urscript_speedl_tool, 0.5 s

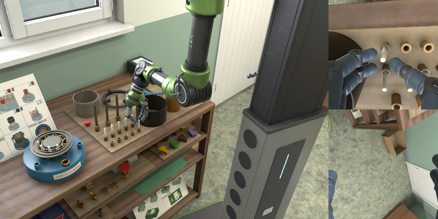R 453 683 1170, -26 84 48, -41 -55 73, 126, tips 0 -75 146, 12 74 147, -12 74 147. L -92 829 1115, 10 100 0, -81 8 -58, 16, tips 0 17 145, 12 -17 146, -12 -16 147. Base. Camera 909, 2 57 82, 100 -3 0

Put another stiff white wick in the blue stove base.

speedl(in_tool([0.000, 0.000, 0.000, 0.00, 0.00, 0.00]), a=5) # right
rq_move(0) # right
set_thumb([0.000, 0.000, 0.000]) # right
set_index([0.000, 0.000, 0.000]) # right
set_middle([0.000, 0.000, 0.000]) # right
speedl(in_tool([0.000, -0.002, -0.001, 0.00, 0.00, 0.00]), a=5) # left
rq_move(255) # left
set_thumb([0.000, -0.011, 0.000]) # left
set_index([0.000, 0.010, 0.000]) # left
set_middle([0.000, 0.012, 0.000]) # left
set_base([0.000, 0.000, 0.000])
